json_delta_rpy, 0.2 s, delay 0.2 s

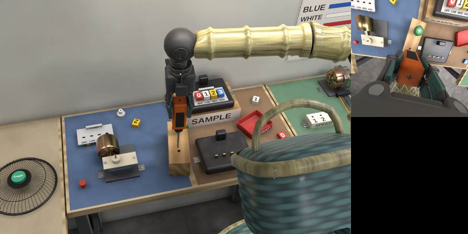R 659 -17 1122, 0 0 -100, -21 -98 0, 42. Camera -137 248 1950, 66 -21 -72, -29 -96 1

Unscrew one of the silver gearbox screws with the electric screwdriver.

{"arm": {"position": {"x": 1.6, "y": 11.3, "z": 1.7}, "rotation": {"roll": 0.0, "pitch": 0.1, "yaw": 8.2}, "grip": 0.28}}
